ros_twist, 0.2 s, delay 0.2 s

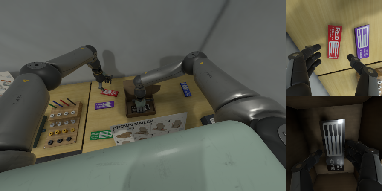R 460 -62 805, 0 1 -100, -100 6 1, 65, tips 0 -42 145, 23 41 147, 0 41 147, -23 41 147. L 675 194 896, -1 0 -100, -92 40 1, 71, tips 0 45 145, 23 -44 146, 0 -44 146, -23 -44 146. Base. Head -12 58. Camera 124 -14 1538, 52 -11 -85, -21 -98 0

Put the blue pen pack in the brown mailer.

right_twist: {linear: {x: 0.000, y: 0.002, z: 0.164}, angular: {x: 0.00, y: 0.00, z: 0.00}}
right_gripper: {position: 0.066}
right_thumb: {thumb_x: 0.000, thumb_y: 0.000, thumb_z: 0.000}
right_index: {index_x: 0.000, index_y: 0.000, index_z: 0.000}
right_middle: {middle_x: 0.000, middle_y: 0.000, middle_z: 0.000}
right_ring: {ring_x: 0.000, ring_y: 0.000, ring_z: 0.000}
left_twist: {linear: {x: 0.000, y: 0.000, z: 0.000}, angular: {x: 0.00, y: 0.00, z: 0.00}}
left_gripper: {position: 0.072}
left_thumb: {thumb_x: 0.000, thumb_y: 0.000, thumb_z: 0.000}
left_index: {index_x: 0.000, index_y: 0.000, index_z: 0.000}
left_middle: {middle_x: 0.000, middle_y: 0.000, middle_z: 0.000}
left_ring: {ring_x: 0.000, ring_y: 0.000, ring_z: 0.000}
cmd_vel: {linear: {x: 0.000, y: 0.000}, angular: {z: 0.00}}
head: {pan: 0.00, tilt: 0.00}
